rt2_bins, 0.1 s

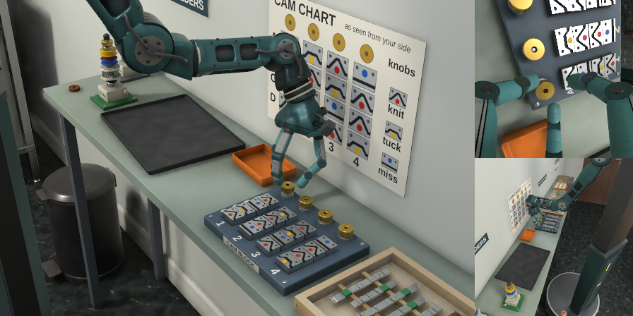R 476 88 70, -21 -35 -91, -98 6 21, 41, tips 0 -29 152, 24 14 152, -25 15 153. Base. Camera 462 -976 729, -7 86 -50, 100 7 -1

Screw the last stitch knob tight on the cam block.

0 129 128 128 138 124 131 184 128 128 128 128 128 128 128 128 128 128 128 128
